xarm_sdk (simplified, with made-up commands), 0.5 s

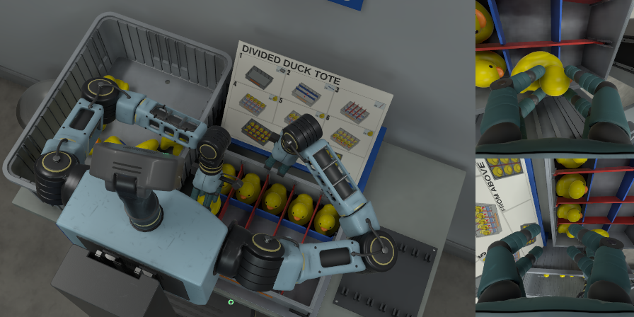R 401 -159 252, 9 24 -97, -100 4 -9, 36, tips 19 -26 131, 19 26 131, -19 26 131, -19 -26 131. L 253 -10 132, -36 0 -93, -93 0 36, 24, tips 19 20 130, 19 -20 130, -19 -20 131, -19 21 130. Base. Camera -240 -343 1699, 37 18 -91, 40 -92 -1
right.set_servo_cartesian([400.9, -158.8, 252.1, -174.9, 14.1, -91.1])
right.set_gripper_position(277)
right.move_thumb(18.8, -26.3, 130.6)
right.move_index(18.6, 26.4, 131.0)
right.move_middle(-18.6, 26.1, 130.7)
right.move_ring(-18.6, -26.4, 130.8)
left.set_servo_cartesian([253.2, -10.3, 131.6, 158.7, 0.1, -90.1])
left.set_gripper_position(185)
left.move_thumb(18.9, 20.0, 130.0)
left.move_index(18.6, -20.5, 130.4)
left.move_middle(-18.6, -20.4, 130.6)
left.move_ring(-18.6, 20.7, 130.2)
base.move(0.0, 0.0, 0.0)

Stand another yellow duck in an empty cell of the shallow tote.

right.set_servo_cartesian([400.8, -158.7, 252.1, -174.9, 14.1, -91.1])
right.set_gripper_position(280)
right.move_thumb(18.8, -26.4, 130.6)
right.move_index(18.6, 26.8, 130.8)
right.move_middle(-18.6, 26.4, 130.6)
right.move_ring(-18.6, -26.0, 130.8)
left.set_servo_cartesian([252.5, -9.6, 73.1, 158.9, -0.1, -90.1])
left.set_gripper_position(72)
left.move_thumb(18.5, 9.6, 126.7)
left.move_index(18.6, -3.9, 124.2)
left.move_middle(-18.6, -3.5, 124.2)
left.move_ring(-18.6, 4.3, 124.1)
base.move(-0.2, 0.0, 0.0)
